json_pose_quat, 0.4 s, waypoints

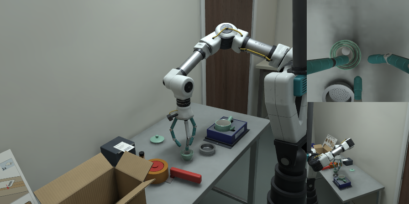R 386 220 855, 0 0 -100, 82 -57 0, 39, tips 0 -25 199, 23 13 199, -22 13 199. Base. Camera -365 1023 1529, 71 -60 -38, -67 -74 -8
{"arm": {"position": [0.386, 0.220, 0.855], "rotation": [0.002, -0.885, -0.466, 0.001], "gripper": 0.039, "thumb": [0.000, -0.025, 0.199], "index": [0.023, 0.013, 0.199], "middle": [-0.022, 0.013, 0.199]}, "base": [0.000, 0.000, 0.000]}

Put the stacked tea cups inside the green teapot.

{"arm": {"position": [0.385, 0.222, 0.837], "gripper": 0.027, "thumb": [0.000, -0.017, 0.200], "index": [0.018, 0.010, 0.199], "middle": [-0.017, 0.009, 0.200]}}
